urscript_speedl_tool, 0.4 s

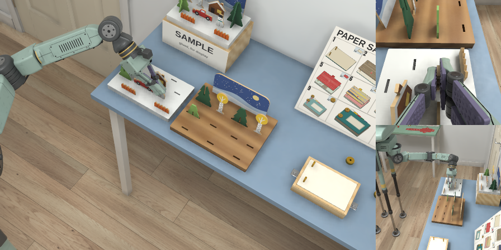R -32 1158 910, 63 66 -41, -54 -1 -84, 3. Base. Camera 1201, 4 83 55, 100 -5 0

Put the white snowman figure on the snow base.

speedl(in_tool([-0.001, 0.000, 0.001, 0.00, 0.01, 0.00]), a=5)
rq_move(227)
set_base([0.000, 0.000, 0.000])
